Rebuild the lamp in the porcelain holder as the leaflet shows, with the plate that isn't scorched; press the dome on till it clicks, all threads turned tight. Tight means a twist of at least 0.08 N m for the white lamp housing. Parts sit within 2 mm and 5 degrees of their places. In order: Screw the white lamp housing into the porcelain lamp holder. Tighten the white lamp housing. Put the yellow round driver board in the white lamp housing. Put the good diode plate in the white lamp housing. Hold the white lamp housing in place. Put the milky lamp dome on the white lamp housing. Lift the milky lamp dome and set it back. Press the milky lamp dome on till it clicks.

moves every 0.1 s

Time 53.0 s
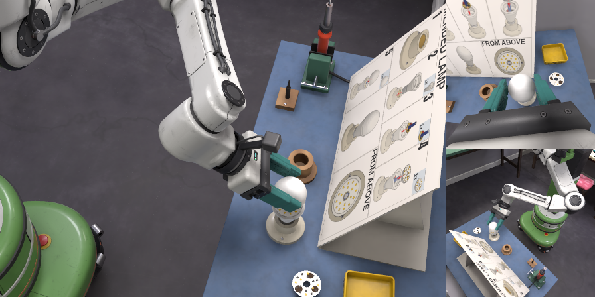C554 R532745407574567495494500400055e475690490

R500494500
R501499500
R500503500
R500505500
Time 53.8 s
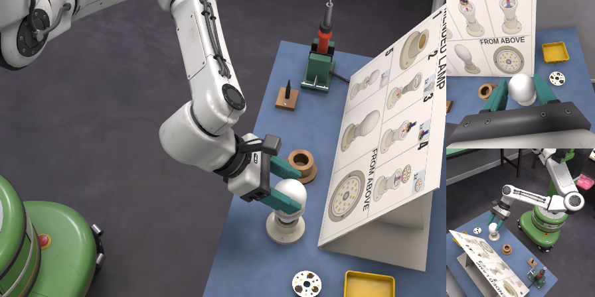C554 R532748407574567495494500400054e475690490

R500503500
hold
hold
R500500500
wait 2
R500502499
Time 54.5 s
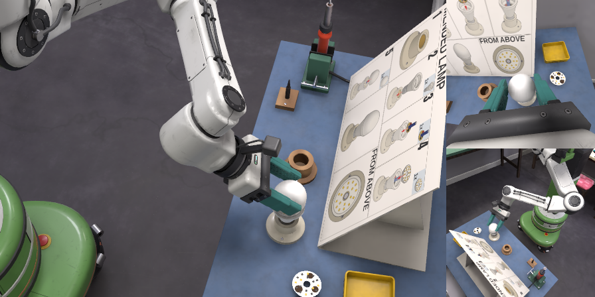C554 R532748407574567495494500400054e475691490

R500503499
hold
hold
hold
R499501500
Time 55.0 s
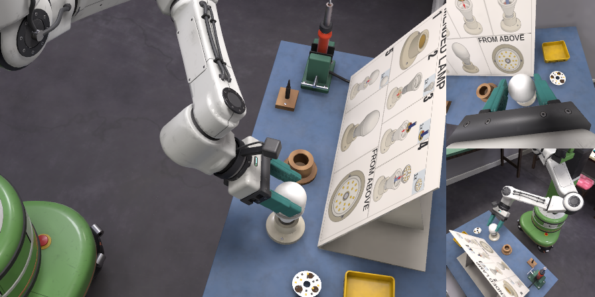C554 R532749406574567495494500400054e475691490

R499503501
hold
hold
hold
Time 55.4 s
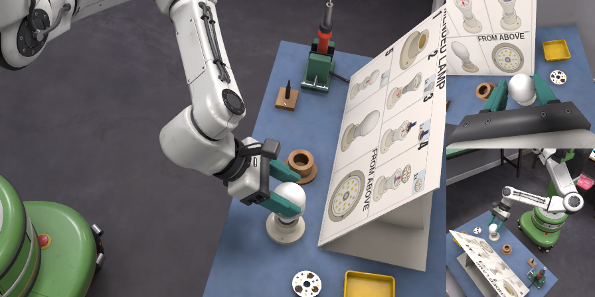C554 R532750407574567495494500400054e474691490

R500493499
R500486499501500500500
R500485500e502495501
R500488500
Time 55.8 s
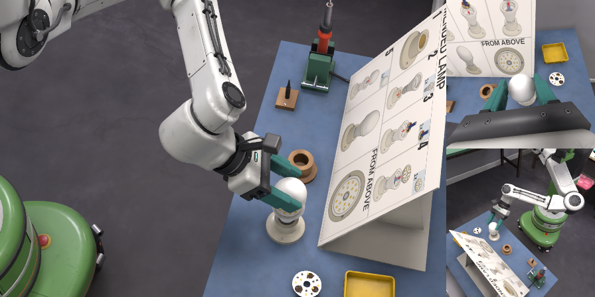C554 R532745407574567496494500400054e475690490

R500492500
hold
hold
hold
R500506500500500500509
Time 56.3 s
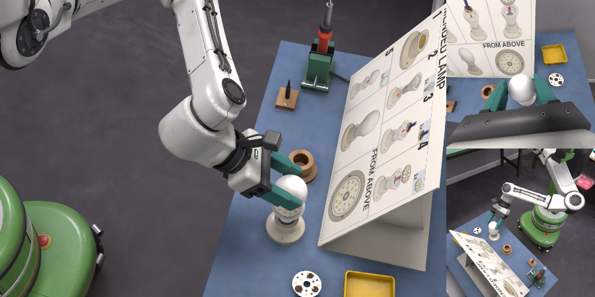C554 R532744406574567496494501400054e476689490

R500512500
R500513500
R500512500
R500510500
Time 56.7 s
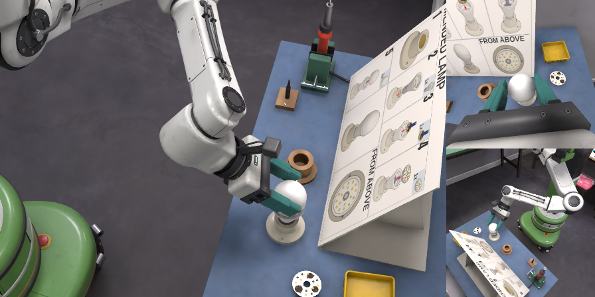C554 R532749406574567496494501400056e475691490

R500508500
R500505500
R500503500500500500510
R499502500500500500509
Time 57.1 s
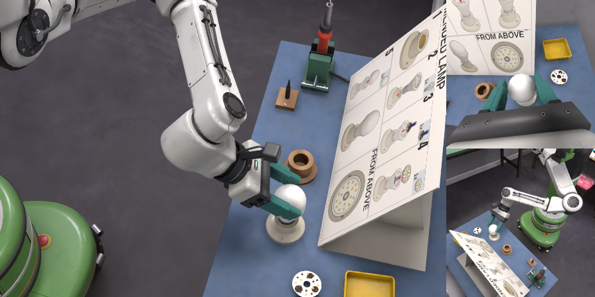C554 R532752406574567496494500400056e475692489

R500502500
hold
hold
hold
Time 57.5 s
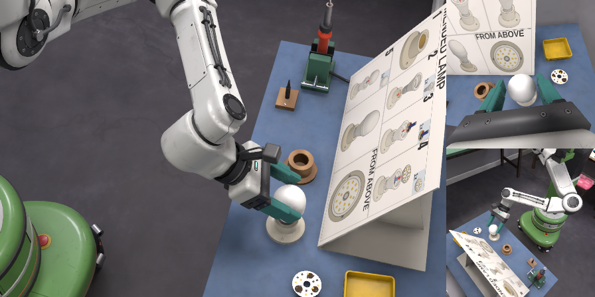C554 R532752406574567496494500400065e474693489

hold
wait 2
R499490500
R499481500
R499479500e501492503
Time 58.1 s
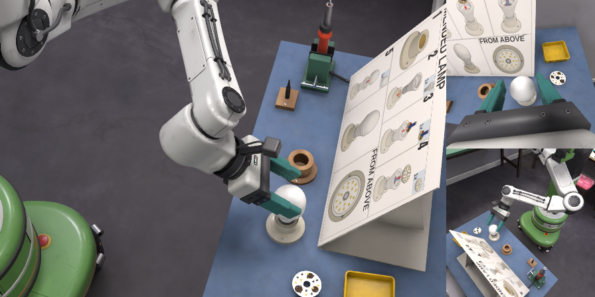C554 R532747406574567496494500400065e475691490

R500484500
R500491500
hold
hold
R500500500500500500463
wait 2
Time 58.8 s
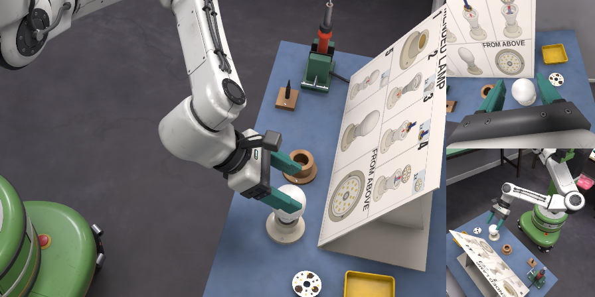C554 R532744407574567496494500400065e475689490

R500499500
hold
hold
hold
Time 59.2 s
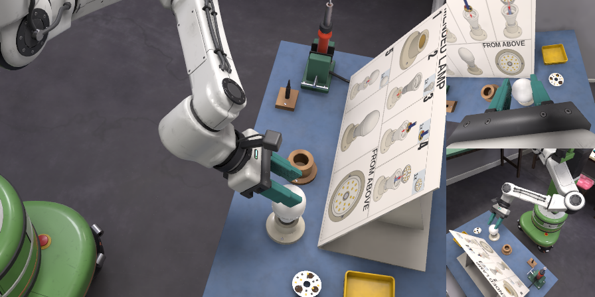C554 R532744407574567496494500400037e475689490

hold
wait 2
R500500500
R500502500
R500504500
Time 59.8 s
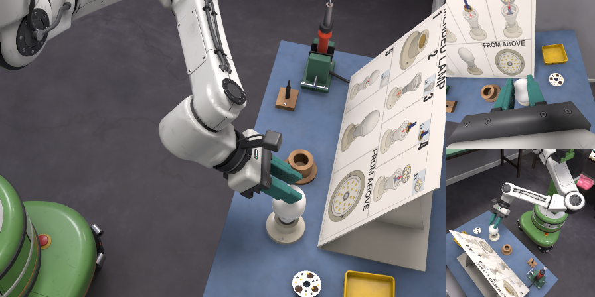C554 R532744407574567496494500400028e475689490

R500505500
R500506500
R499508500
R499509500
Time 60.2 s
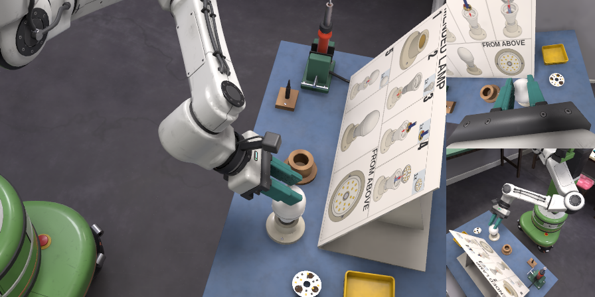C554 R532745407575566496494500400029e475690490

R499511500
R499511500
hold
hold
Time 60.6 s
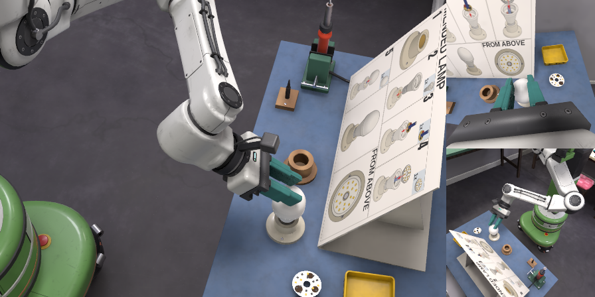C554 R532746406575565496494500400029e475690490

R499500500
R499489500500500504540
R499474500500500506540e509482502
R499465501501500508540e512476501
